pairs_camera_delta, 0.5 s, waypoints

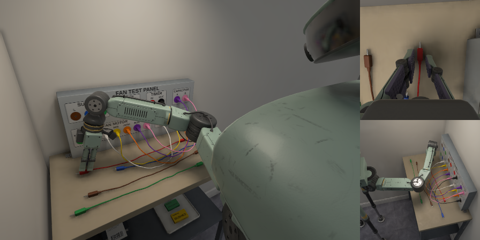R -351 163 696, -32 90 30, -49 -43 76, 22. Base. Camera 529, 7 -89 -46

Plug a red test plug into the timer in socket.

position x=-2 y=+15 z=+9 rotation rx=-0.1 ry=-0.1 rz=+0.0 | base forward=+0 left=+1 turn_left=+0.0
